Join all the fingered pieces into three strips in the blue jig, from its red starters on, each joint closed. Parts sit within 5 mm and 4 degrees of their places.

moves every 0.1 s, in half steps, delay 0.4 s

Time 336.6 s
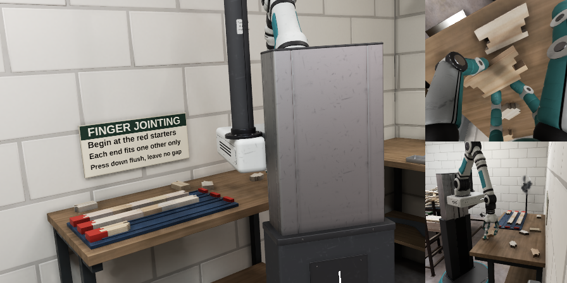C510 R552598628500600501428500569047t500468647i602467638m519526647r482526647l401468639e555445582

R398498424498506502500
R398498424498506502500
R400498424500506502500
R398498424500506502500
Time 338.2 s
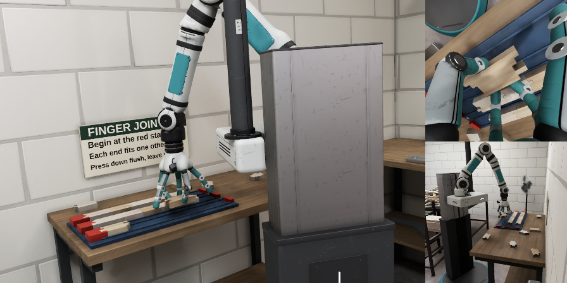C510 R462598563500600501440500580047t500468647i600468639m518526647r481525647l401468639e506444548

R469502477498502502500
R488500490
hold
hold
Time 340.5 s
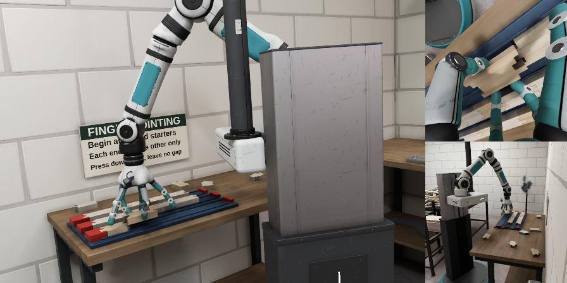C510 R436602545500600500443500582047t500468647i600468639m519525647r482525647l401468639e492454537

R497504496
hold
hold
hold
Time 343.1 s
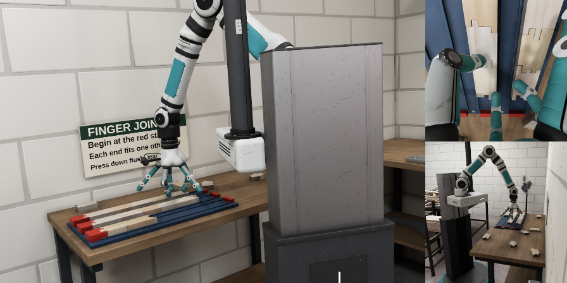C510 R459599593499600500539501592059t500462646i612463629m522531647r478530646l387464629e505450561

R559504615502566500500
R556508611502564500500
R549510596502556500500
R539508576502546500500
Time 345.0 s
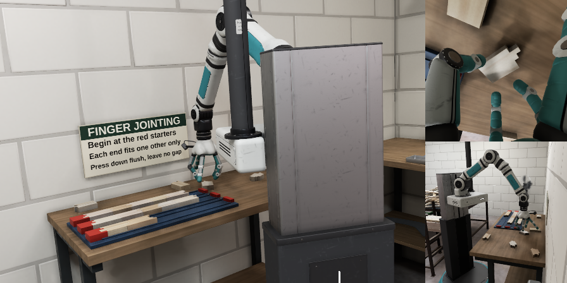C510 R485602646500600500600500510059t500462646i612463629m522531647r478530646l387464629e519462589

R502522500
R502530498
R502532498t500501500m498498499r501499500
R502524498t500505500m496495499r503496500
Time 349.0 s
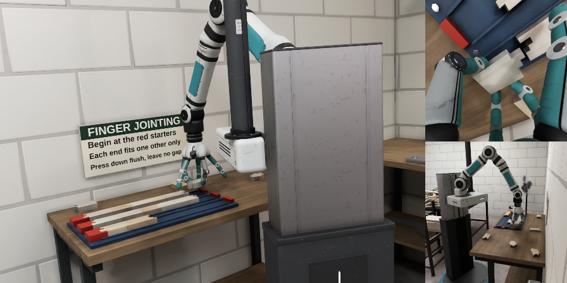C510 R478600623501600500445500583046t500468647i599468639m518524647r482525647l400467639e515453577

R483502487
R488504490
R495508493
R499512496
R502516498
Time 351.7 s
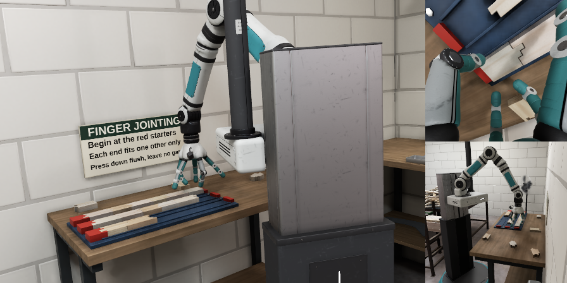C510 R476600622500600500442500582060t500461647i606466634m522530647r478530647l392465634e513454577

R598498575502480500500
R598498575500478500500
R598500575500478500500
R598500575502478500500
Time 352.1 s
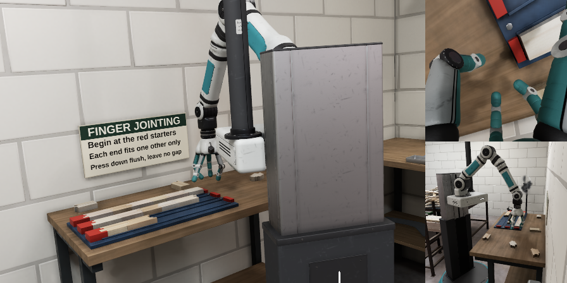C510 R493599635500600499432500574061t500461647i612464630m522531647r477531647l391465633e522454583

R598504575502478500500
R595508571502480500500
R583510561502482500500
R567508550502486498500
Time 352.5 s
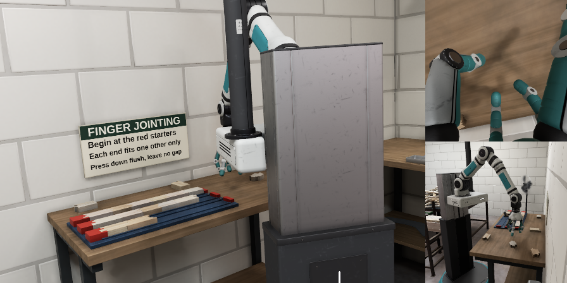C510 R514599652499600499421500562061t500461647i612463630m522531647r477531647l392465633e533456591

R541504531502492498500
R521502514500496500500
R507500503500498500500
hold
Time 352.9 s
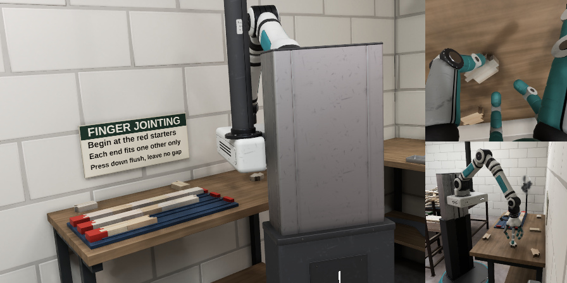C510 R533601667499600500413499550061t500461647i612463630m522531647r477531647l392465633e543462598

hold
hold
R502510498
R502522498
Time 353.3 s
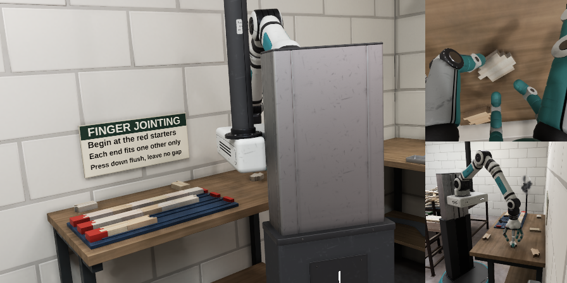C510 R537602670500600500412500547061t500461647i612463630m522531647r477531647l392465633e546465601

R502530498
R500530500t500504500m498498500r501498500
R502524498t500507500m496495500r504495500
R502512498t500510500m494493500r506493500
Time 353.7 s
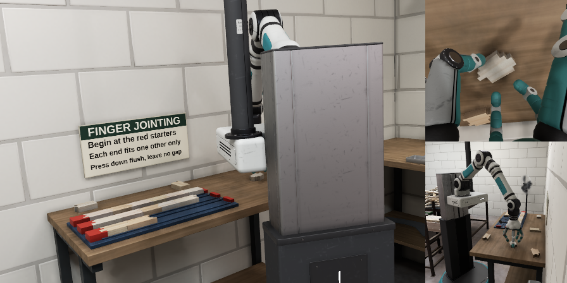C510 R537604670500600500412500547061t500461647i612463630m522531647r477531647l392465633e546465601

R502504498m497495500r507491500
Rt500504499m497495499r503495499
Rt500505497i499500501m499497498r501497498
Rt500506497i496501503m498496498l499499499
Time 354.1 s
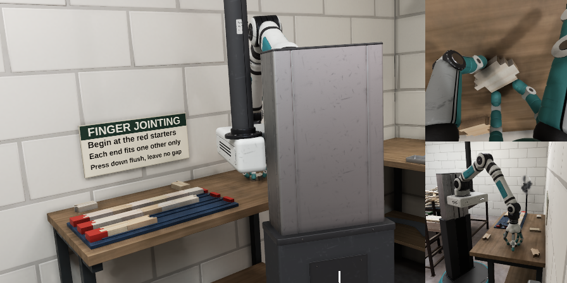C510 R537610670500600500412500547053t500466647i612463630m520528647r479528647l392465633e546470604

R502498498i495502505l501500500
R502486498i495502505l501500501
R502470500i494502505m499496499r501496499l501500501
R502458498i497501502
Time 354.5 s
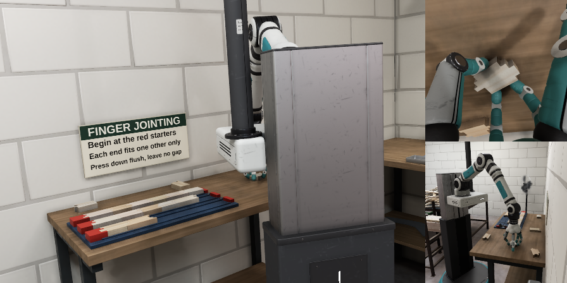C510 R537610670500600500412500547047t500468647i612463630m518526647r482526647l392465633e546470604

R499452494
R490456482500502500500
R477466466500506500500
R458480439500508500500
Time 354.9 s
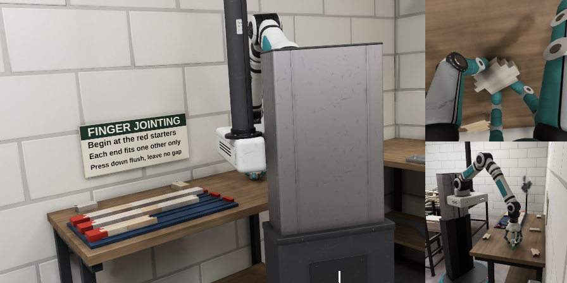C510 R537606670500600500412500547047t500469647i605466636m518526647r482526647l394465636e546468603

R441492418500510500500
R430498404500510500500
R427498396500512500500
R426498394500512502500
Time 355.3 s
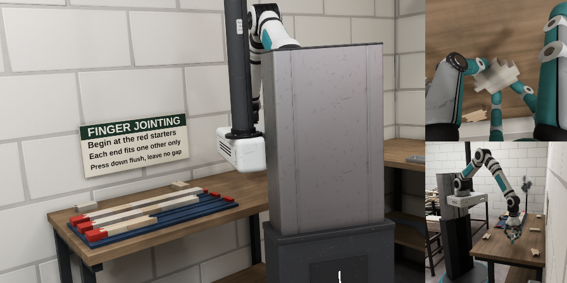C510 R533598665500600500413500549047t500469647i601467639m518526647r482526647l394465635e545461598

R427498396498512502500
R427498396498512500500
R429498396498512500500
R429498396500512502500
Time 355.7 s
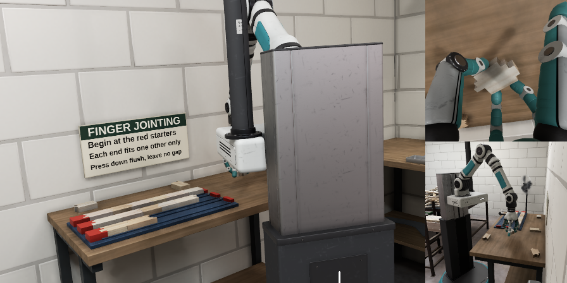C510 R517598644500600501418500557047t500469647i601467639m518526647r482526647l394465635e537453588

R427498396500514502500m500495499r500496499l501501500
R426500394498512500500
R427500396498512500500
R427498396498512502500l505501503
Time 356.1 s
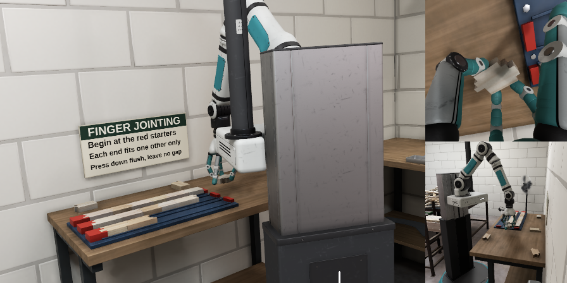C510 R501598621500600500423500564047t500469647i601467639m518526647r482526647l394465635e528447578

R427498396498512502500
R426498394498512502500
R424500395498512502500
R425502396498512502500
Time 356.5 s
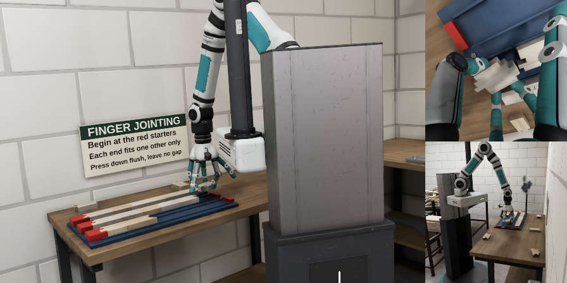C510 R484598599501600501430500571047t500469647i601467639m519526647r482526647l396466636e518445567

R428502400498512500500
R438504412498512500500
R450504430500508502500
R467502457500504502500
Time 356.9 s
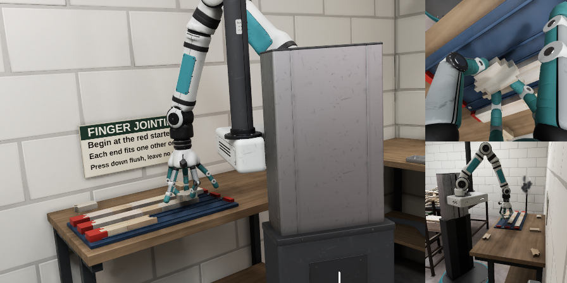C510 R468598576500600501437499577047t500469647i601467639m519526647r482526647l400467639e509444555

R484500479
R497500493498502500500
hold
hold
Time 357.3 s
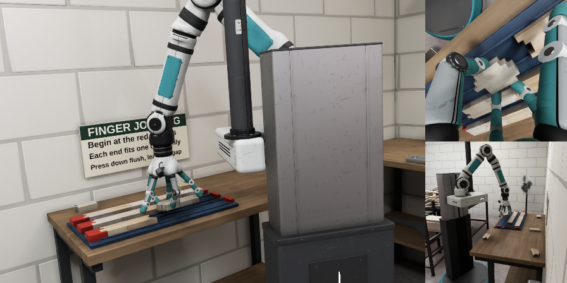C510 R455599558500600502443499582047t500469647i601467639m519526647r482526647l400467639e502446545

hold
hold
hold
R500498502
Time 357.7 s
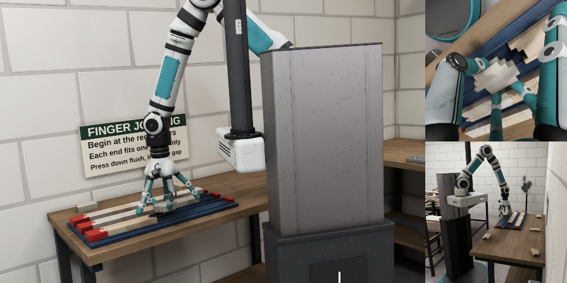C510 R454599557500600501444499583047t500469647i601467639m519526647r482526647l400467639e501447543

hold
Rt500505498r499496499
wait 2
R495502493498500502500
R485504487
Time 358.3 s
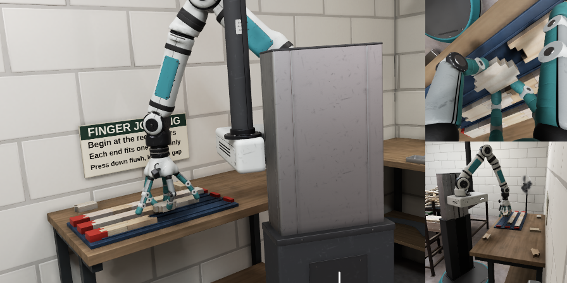C510 R454599557500600501443500582047t500469647i601467639m519526647r481526647l400467639e501447544

R485504487498500500500
R488504490
R495508495
R500512498
R502516500
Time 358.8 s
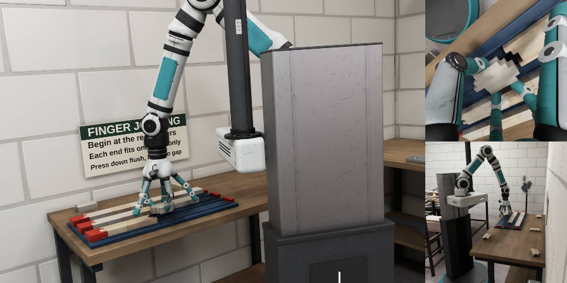C510 R451600555499600500444500583047t500468647i601467639m518526647r481525647l400467639e500448543

R502518500
R502520500
R502518498
R499510496
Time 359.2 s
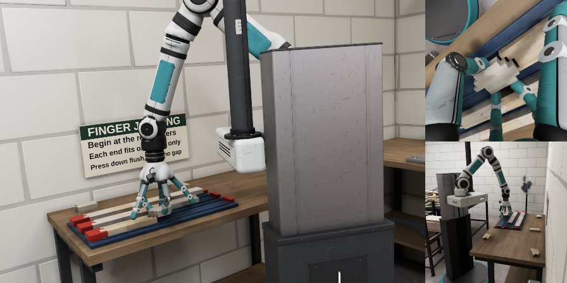C510 R450603554500600499443500583047t500468647i601467639m518526647r481525647l400467639e497450543

R497504496
hold
hold
hold
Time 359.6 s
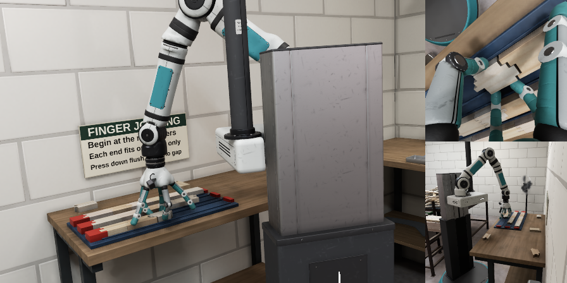C510 R450607554500600499443500583047t500468647i601467639m518525647r481525647l400467639e494452544

R502498500t500503499i502499498m500498499r500498499
Rt500501500i501500500m500500501r501500500
R502496500t500499500m500501500r500501500
Rm501501500r499501500
R502490500t500499500
R502484500t500499500i499500501m501501500r498501500
R502474500t500495500i499500501m503504500r497504500l499500499
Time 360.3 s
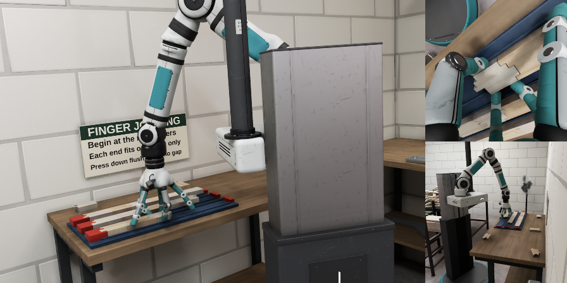C510 R449607554499600499443500582048t500468647i600467640m518526647r481526646l400467639e494453543

R506468501500504500500i506498495m503504500l493498495
R516470507500512500500i507498494l491497494
R532476516500524500500i505498496l492498494
R552486528500542500500i504498496l493498495
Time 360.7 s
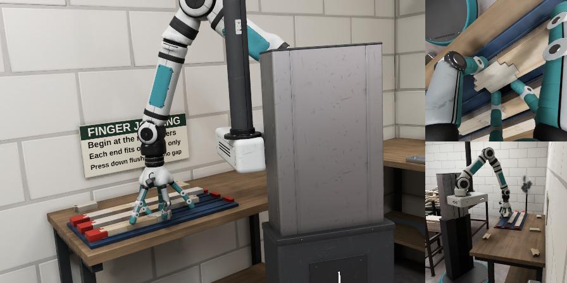C510 R449605554499600499443500583051t500466647i601467639m519527647r480527647l400467639e495452543

R571494539500558500500i509497492
R583498547500568500500l496499497
R587498550500574500500
R589500550500574500500i506498494l499500499
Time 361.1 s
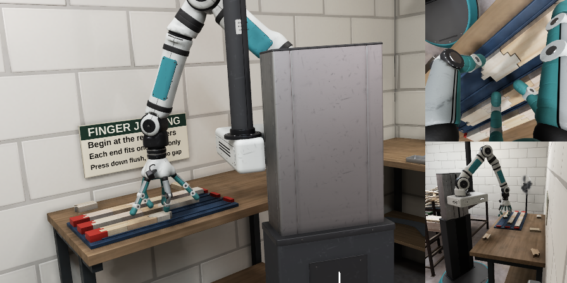C510 R453599556499600499452500588060t500462647i604466637m522531647r478531647l392465634e500447543

R591500549500574498500i504499496
R589498550502574498500
R589498550502574498500i502499498l498499498
R589500550502574500500
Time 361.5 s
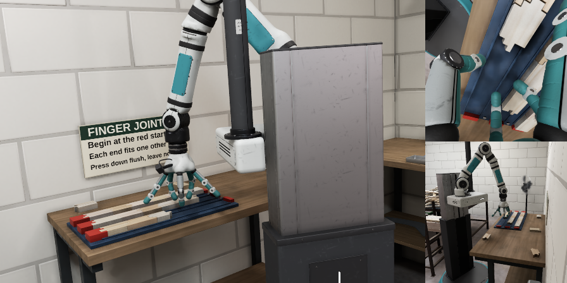C510 R469599565499600499499501600060t500462647i609464633m522531647r478531647l387463629e508443549

R589500550500574500500
R589498550500574498500i504499496l499500499
R588498552502574498500
R588500554502572500500
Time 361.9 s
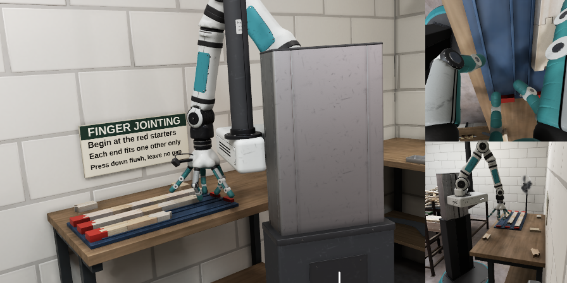C510 R488599576499600500553501585060t500462647i610464632m522531647r478531647l389464631e517440556

R586498555500572500500
R590498552500574498500l498499498
R593500547502574498500
R592500545502574498500
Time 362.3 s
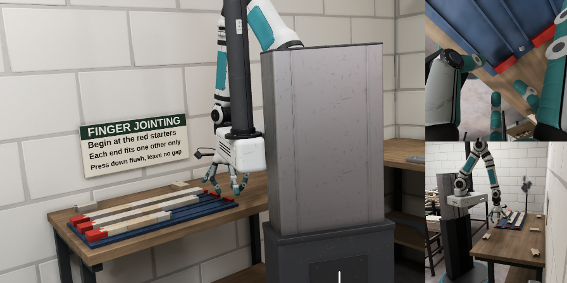C510 R508599587499600500590501543060t500462647i610464632m522531647r478531647l388464630e527439564

R591500548500574498500l499500499
R589504550500572498500
R587510548500570500500
R575510542502562500500
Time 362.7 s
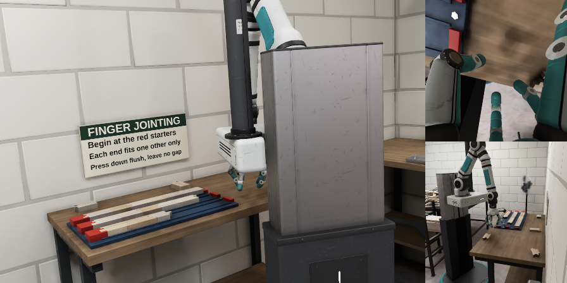C510 R527599599499600500599501488060t500462647i610464632m522531647r478531647l388464630e539439571

R562510535502550498500
R539506521500532498500l498499498
R518502511500514498500
R507500503502504498500
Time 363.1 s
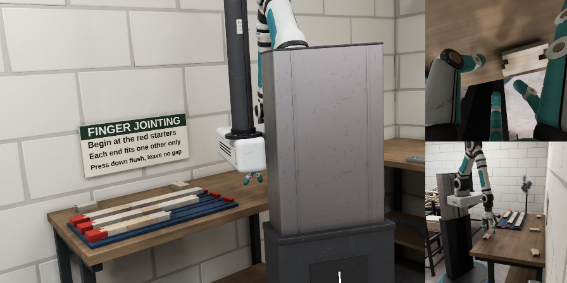C510 R546600609499600499578501438060t500462647i610464632m522531647r478531647l388464630e550441577

Rl499500499
R502498498500500500500
hold
hold
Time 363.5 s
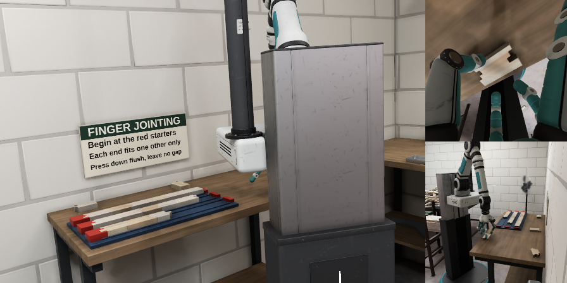C510 R555602614499600499559500419060t500462647i610464632m522531647r478531647l388464630e555443580

hold
Rl498499498
hold
R502500498
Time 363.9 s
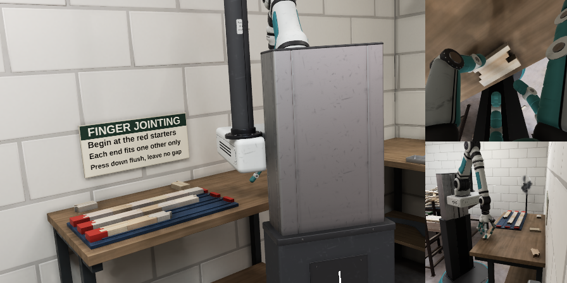C510 R555602614500600500559500419060t500462647i610464632m522531647r478531647l389464631e555443580

Rl500500499
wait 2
R500510498l497499497
R500522498l496499496
R500530498l496499496
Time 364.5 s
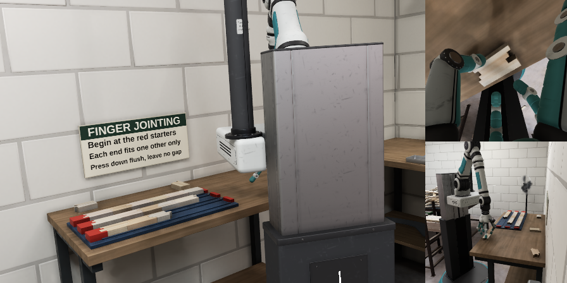C510 R555602614500600500559500419060t500462647i610464632m522531647r478531647l388464630e555443580

R502530498500498500500t500503500i502499498m499497500r501498500l497499497
R502524498t500507500m497495500r503496500
R502514498t500510500m495492500r505493500
Rt500507500m496495500r506491500
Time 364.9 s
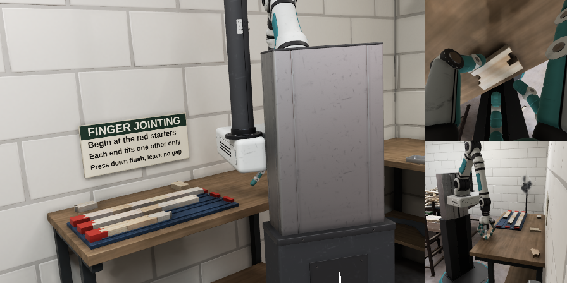C510 R555605614500600500559500419060t500462647i610464631m522531647r478531647l390464632e555445583

Rt500502499m498497499r503496500
Rt500505497m498497498r501498498l498499498
R502500500t500507497i499501501m498496498l501500501
Ri497501502l502501502
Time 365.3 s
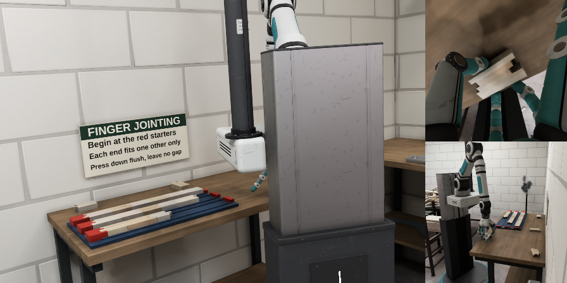C510 R555610614500600499560500420049t500468648i611464631m519526647r481527647l390464632e555449587

Rt500506498i496501503m499496499r501497499l503501503
R500492498i498501502l503501503
R500478498
R502464498
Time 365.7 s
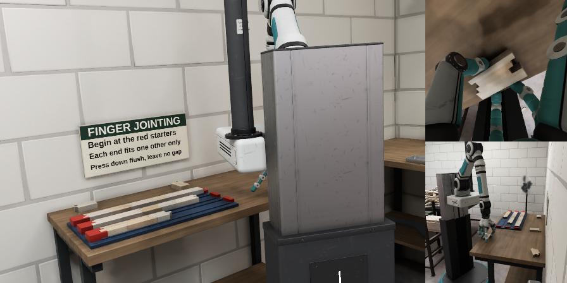C510 R555610614500600500560500420047t500469647i610464632m518526647r481527646l390464632e555449588

R502456498
R495454495500494500500
R484460489500482500500
R468474480500466500500
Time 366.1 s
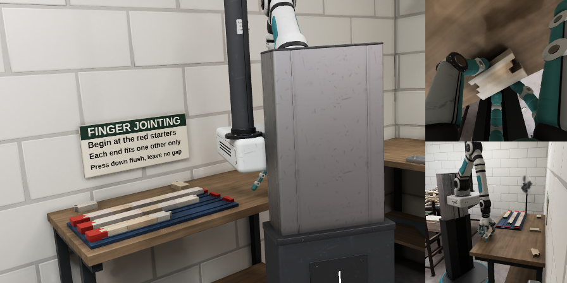C510 R555607614500600500560500420047t500469647i605466636m518526647r481527646l394466636e555448586

R452488471500450500500
R438496465500436500500
R433498460500428502500i499500501m500495498r500496499l500500499
R431498458500426502500
